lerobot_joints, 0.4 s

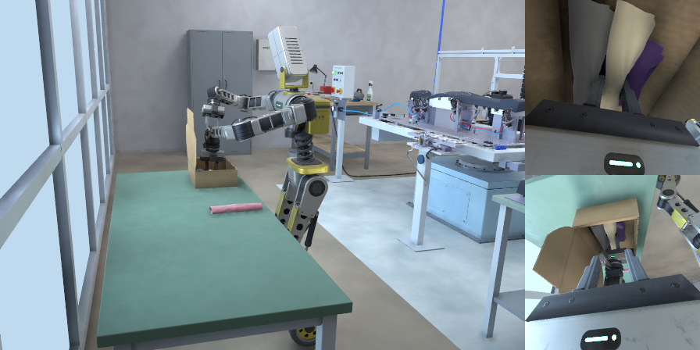R joints 69 65 -56 114 -75 78 -47, 412 -185 225, 10 54 -84, -99 -4 -14, 44. L joints 75 12 -94 84 72 -80 -13, 445 -2 26, 7 0 -100, -100 -4 -7, 29. Torso joints 458. Base. Camera 686 2169 580, -22 -94 -25, -98 22 2
{"right_j1.pos": 68.5, "right_j2.pos": 64.5, "right_j3.pos": -56.4, "right_j4.pos": 114.1, "right_j5.pos": -74.9, "right_j6.pos": 78.4, "right_j7.pos": -47.2, "right_grip.pos": 40, "left_j1.pos": 74.8, "left_j2.pos": 12.0, "left_j3.pos": -94.4, "left_j4.pos": 84.5, "left_j5.pos": 71.8, "left_j6.pos": -80.4, "left_j7.pos": -12.9, "left_grip.pos": 26, "t1.pos": 458.0, "forward.pos": 0.0, "left.pos": 0.0, "turn_left.pos": 0.0}

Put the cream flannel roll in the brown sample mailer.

{"right_j1.pos": 68.5, "right_j2.pos": 64.5, "right_j3.pos": -56.4, "right_j4.pos": 114.1, "right_j5.pos": -74.9, "right_j6.pos": 78.4, "right_j7.pos": -47.2, "right_grip.pos": 40, "left_j1.pos": 74.6, "left_j2.pos": 12.1, "left_j3.pos": -94.5, "left_j4.pos": 84.5, "left_j5.pos": 71.7, "left_j6.pos": -80.3, "left_j7.pos": -12.9, "left_grip.pos": 20, "t1.pos": 458.0, "forward.pos": 0.1, "left.pos": 0.0, "turn_left.pos": 0.0}
